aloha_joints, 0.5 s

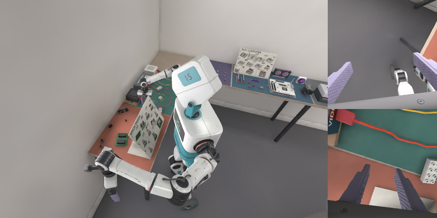R joints 80 102 -99 102 -88 74 108, 275 -547 867, -5 7 -100, -95 31 7, 51. L joints 123 35 -111 72 -64 98 -146, 532 255 1148, 0 0 -100, 0 -100 0, 128. Torso joints 395. Base. Camera 400 601 2029, -17 -67 -73, -98 21 4
[2.150, 0.613, -1.936, 1.254, -1.124, 1.706, -2.556, 1.00, 1.388, 1.780, -1.728, 1.789, -1.535, 1.288, 1.879, 0.40, 0.395, 0.000, 0.000, 0.000]

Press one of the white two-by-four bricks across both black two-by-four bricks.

[2.148, 0.612, -1.937, 1.255, -1.125, 1.704, -2.555, 1.00, 1.344, 2.149, -1.822, 2.169, -1.716, 1.146, 1.939, 0.40, 0.396, 0.000, 0.000, 0.000]
